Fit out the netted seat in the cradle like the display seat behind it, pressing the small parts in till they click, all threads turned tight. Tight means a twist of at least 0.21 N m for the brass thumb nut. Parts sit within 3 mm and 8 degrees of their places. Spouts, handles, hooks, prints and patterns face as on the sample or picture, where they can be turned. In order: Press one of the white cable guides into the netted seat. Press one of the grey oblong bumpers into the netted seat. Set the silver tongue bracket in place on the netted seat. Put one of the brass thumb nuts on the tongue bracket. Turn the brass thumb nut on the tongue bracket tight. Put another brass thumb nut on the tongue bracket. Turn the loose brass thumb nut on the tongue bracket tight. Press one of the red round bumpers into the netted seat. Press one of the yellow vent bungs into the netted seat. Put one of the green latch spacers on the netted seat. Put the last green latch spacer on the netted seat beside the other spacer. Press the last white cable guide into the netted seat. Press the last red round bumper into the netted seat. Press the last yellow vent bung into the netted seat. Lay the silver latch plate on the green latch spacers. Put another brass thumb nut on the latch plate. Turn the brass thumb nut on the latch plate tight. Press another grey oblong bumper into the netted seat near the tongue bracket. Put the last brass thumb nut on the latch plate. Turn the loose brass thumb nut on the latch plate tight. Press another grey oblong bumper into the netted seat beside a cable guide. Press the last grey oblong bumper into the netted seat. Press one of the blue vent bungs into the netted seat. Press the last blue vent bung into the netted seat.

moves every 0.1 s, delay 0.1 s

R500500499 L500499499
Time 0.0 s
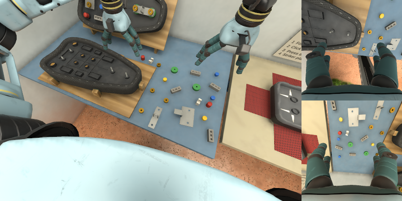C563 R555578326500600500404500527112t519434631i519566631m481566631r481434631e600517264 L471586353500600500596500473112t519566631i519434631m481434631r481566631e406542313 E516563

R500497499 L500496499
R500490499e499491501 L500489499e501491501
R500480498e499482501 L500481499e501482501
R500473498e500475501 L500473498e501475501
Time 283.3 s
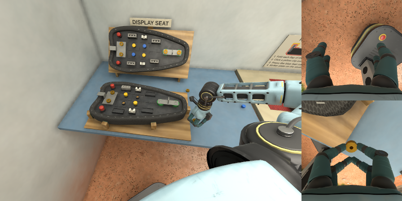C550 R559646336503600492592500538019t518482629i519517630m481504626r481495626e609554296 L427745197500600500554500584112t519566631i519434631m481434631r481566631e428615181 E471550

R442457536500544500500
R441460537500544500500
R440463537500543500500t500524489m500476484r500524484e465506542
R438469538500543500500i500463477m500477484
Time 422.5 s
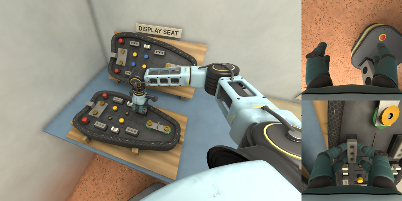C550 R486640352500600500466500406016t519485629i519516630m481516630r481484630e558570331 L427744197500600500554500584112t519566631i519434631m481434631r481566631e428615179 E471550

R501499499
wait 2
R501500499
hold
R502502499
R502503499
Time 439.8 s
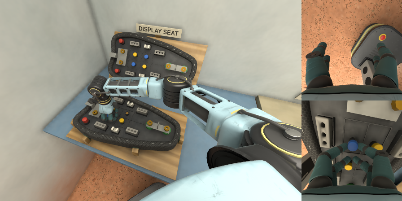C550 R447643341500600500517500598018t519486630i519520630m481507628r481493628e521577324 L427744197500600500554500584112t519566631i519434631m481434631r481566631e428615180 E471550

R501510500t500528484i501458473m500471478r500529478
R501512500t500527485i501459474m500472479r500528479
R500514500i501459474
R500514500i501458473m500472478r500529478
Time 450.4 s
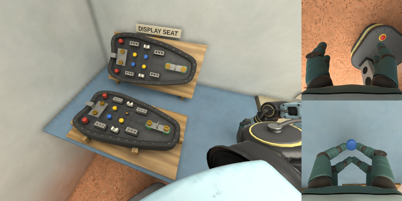C550 R615651321501600499468500405015t519484629i519515630m481505626r481495626e614537272 L427744197500600500554500584112t519566631i519434631m481434631r481566631e428615180 E471550

R425485538500476501500
R425485536500476501500i500461473m500473480r500527480
R424485533501476500500
R422485530501477500500t500525487
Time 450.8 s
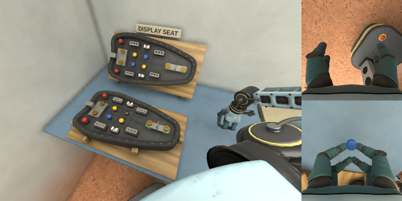C550 R591647333500600499494499400015t519484629i519515630m481505626r481495626e613541281 L427744197500600500554500584112t519566631i519434631m481434631r481566631e428615180 E471550

R421484527501477501500t500525488i500461474m500473481
R420484524500477501500
R419485521500476501500
R418485517500476500500
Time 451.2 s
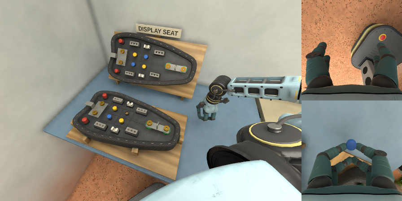C550 R566642343500600499521499402015t519483629i519515630m481505626r481495626e610550293 L427744197500600500554500584112t519566631i519434631m481434631r481566631e428615180 E471550

R418486513501476500500
R417486510501477501500i500462474m500474481r500526481
R417487507500477501500
R416487505500477501500e448525544
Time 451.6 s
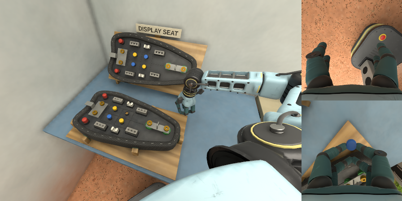C550 R536637348501600500549499413015t519483629i519515630m481505626r481495626e597564312 L427744197500600500554500584112t519566631i519434631m481434631r481566631e428615180 E471550

R416488503500476500500e440522542
R417489501501476500500
R416492498501476500500
R416494495501477501500
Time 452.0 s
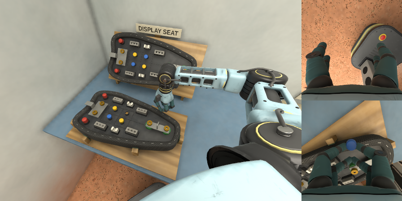C550 R512634350501600499568499427015t519483629i519515630m481505626r481495626e582569322 L427744197500600500554500584112t519566631i519434631m481434631r481566631e428615179 E471550

R416497492501477501500
R417498491501477501500
R421499490500478501500
R429500491500480501500
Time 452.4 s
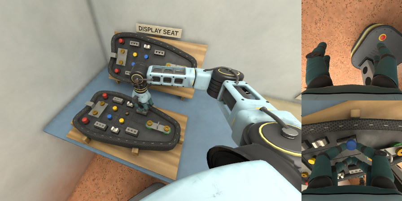C550 R481632348501600500586499450015t519483629i519515630m481505626r481495626e552574330 L427744197500600500554500584112t519566631i519434631m481434631r481566631e428615179 E471550

R445506493500484501500
R465515495501490501500
R482521497501495501500
R494521499
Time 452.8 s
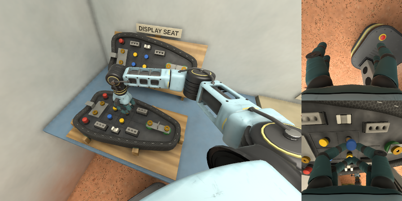C550 R464635346501600499594498465015t519483629i519515630m481505626r481495626e538576329 L427744197500600500554500584112t519566631i519434631m481434631r481566631e429615179 E471550

R499515500
R501509500
hold
hold
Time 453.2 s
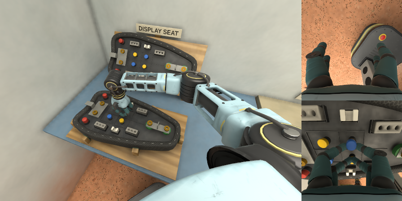C550 R463640346501600500594499466015t519483629i519515630m481505626r481495626e537577329 L427744197500600500554500584112t519566631i519434631m481434631r481566631e428615179 E471550

Rt499524489m500474482r500526482
hold
hold
hold
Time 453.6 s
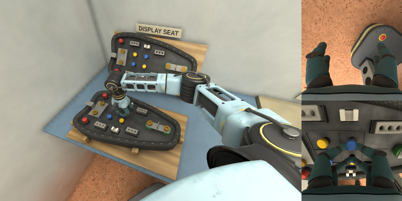C550 R463640346501600500594499466016t518483630i519515630m481505626r481495627e537577329 L427744197500600500554500584112t519566631i519434631m481434631r481566631e428615179 E471550

R501500499
R502500499t501524489i500463476m500475483r500525483
R503500498
hold
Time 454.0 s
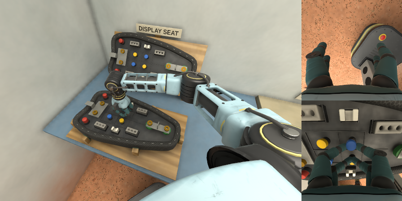C550 R463640346501600500594499466016t518483630i519515630m481505627r481495627e537577329 L427744197500600500554500584112t519566631i519434631m481434631r481566631e428615179 E471550

Rt500523489m500476483
Ri500464476r500524483
R501499500
Ri500463476r500525483
R501500499
R501501498
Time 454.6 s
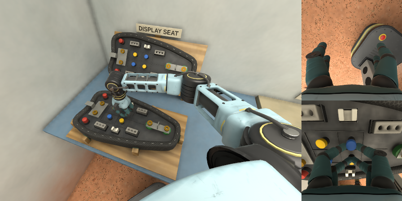C550 R463640346501600500594499466016t519483630i519515630m481505627r481495627e537577329 L427744197500600500554500584112t519566631i519434631m481434631r481566631e428615179 E471550

R501502497
R501502498
R501503499
R501503499
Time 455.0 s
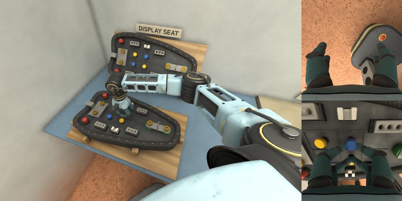C550 R463641345501600500594499466016t519483630i519515630m481505627r481495627e537578329 L427744197500600500554500584112t519566631i519434631m481434631r481566631e428615179 E471550

R501504499
R501505499
R501506499t500532482i500455462m500466471r500534470
R501506500t500535478i500452455m500463465r500537464
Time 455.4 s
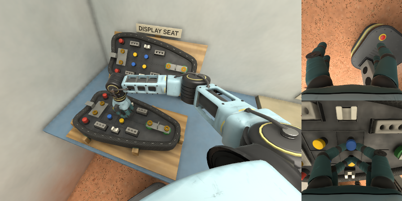C550 R463642345501600500594499466015t519483630i519515630m481505627r481495627e537578328 L427744197500600500554500584112t519566631i519434631m481434631r481566631e428615179 E471550

R501508500i500452454m500462464r500537463
R501510500t500535478
R501512500
R502513500
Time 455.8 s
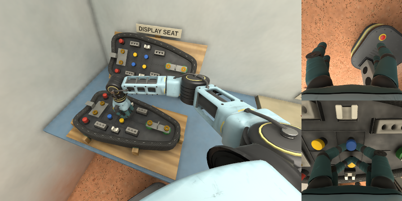C550 R463644346500600501594500466015t519484629i519514630m481505626r481496627e537579329 L427744198500600500554500584112t519566631i519434631m481434631r481566631e428615180 E471550

R502514501
R502512501t500536476i500452456
R502512500
hold
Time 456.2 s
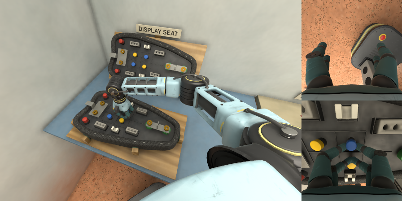C550 R463645346500600502594500466015t519484629i519515630m481505626r481496627e536579329 L427744198500600500554500584112t519566631i519434631m481434631r481566631e428615181 E471550

hold
R502508501
R502505501t500528484i500459470m500469474r500531474
R502501501t500510496i500484493m500488493r500512493
R502498500t500499500i500501500m500501500r500499500
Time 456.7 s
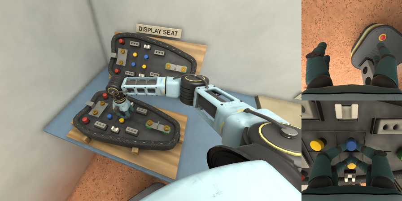C550 R463645346501600501594500466016t519483629i519515630m481505627r481495627e537579329 L427744198500600500554500584112t519566631i519434631m481434631r481566631e428615180 E471550

Rt500497500i500503500m500503500r500497500
Rt500496500i500504500m500504500r500496500
Ri500503500
hold
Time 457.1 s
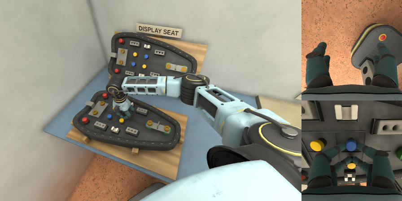C550 R464644345501600500594499466024t519479629i519519630m481509627r481491627e537579328 L427744197500600500554500584112t519566631i519434631m481434631r481566631e428615179 E471550

Rt500500501i500502501m500508502r500492502
R501498500t500499501i500503501m500511503r500489503
R501492500t500499501i500503501m500511503r500489503
R502484499t500494501i500507500m500513502r500487502
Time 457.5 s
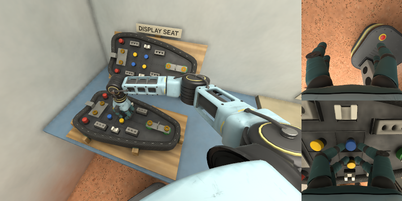C550 R464644345501600500594499466028t519478630i519522631m481518629r481482629e537579328 L427744197500600500554500584112t519566631i519434631m481434631r481566631e428615179 E471550

R510474498t500482501i500519501m500522502r500478502
R521467496t500472501i500528500m500530501r500470501
R540467493i500524500r500475500
R557469490
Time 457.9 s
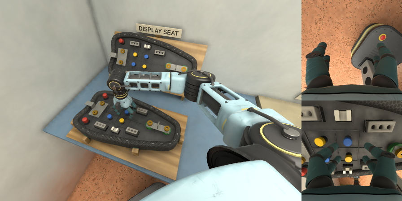C550 R469634344500600500594500466076t519453632i519545632m481545631r481455632e544575330 L427744197500600500554500584112t519566631i519434631m481434631r481566631e429615179 E471550

R570472488
R576474486499501499500m500503500r500497500
R577475485499501499500
R577475485
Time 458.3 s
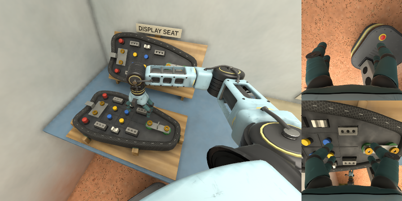C550 R488627341500600501594501465086t519449631i519551631m481551631r481449631e561572330 L427744197500600500554500584112t519566631i519434631m481434631r481566631e428615179 E471550

R577475485499501499500
R576476485499501499500
R569478487
R558482488
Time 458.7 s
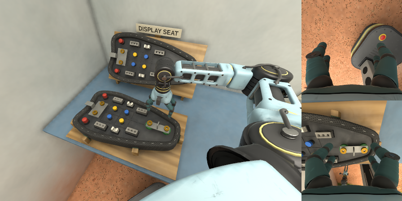C550 R513619337499600501593501464086t519449631i519551631m481552631r481448631e585565322 L427744197500600500554500584112t519566631i519434631m481434631r481566631e428615179 E471550

R540490492
R522498495
R510502498
hold
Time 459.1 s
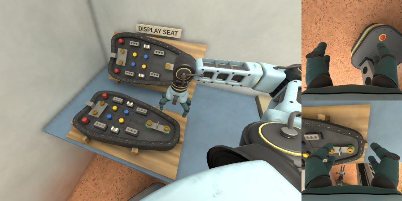C550 R525616334500600500593500464086t519449631i519551631m481552631r481448631e598559312 L427744197500600500554500584112t519566631i519434631m481434631r481566631e428615180 E471550

hold
hold
hold
hold
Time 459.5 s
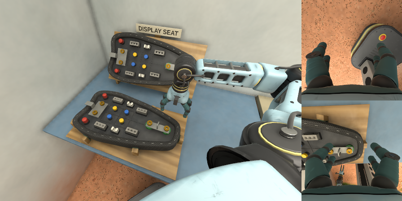C550 R526616334500600500593500464086t519449631i519551631m481552631r481448631e598559311 L427744197500600500554500584112t519566631i519434631m481434631r481566631e428615180 E471550

hold
hold
hold
hold
